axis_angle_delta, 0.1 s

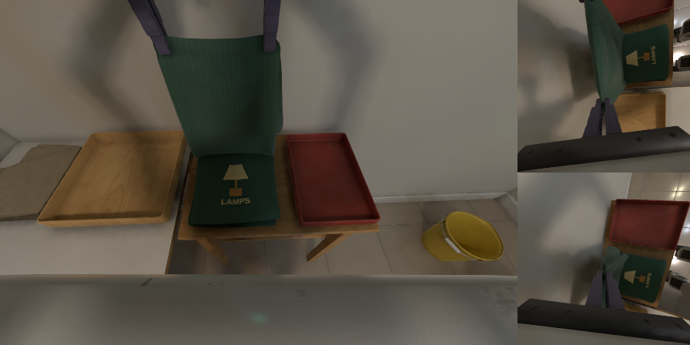R 593 -21 1184, 29 2 -96, -96 -6 -29, 8. L 578 198 1184, 29 1 -96, -96 -6 -29, 8. Base. Head 0 56. Camera 141 0 1359, 56 0 -83, 0 -100 0

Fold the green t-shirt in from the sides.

right position: 1.8 0.1 -0.3; rotation: 0.20 -0.98 0.00 2.5; gripper: 0.8
left position: 1.8 0.1 -0.3; rotation: 0.11 -0.99 0.03 2.2; gripper: 0.8
base: 0.0 0.0 0.0
head: 0.1 -0.1
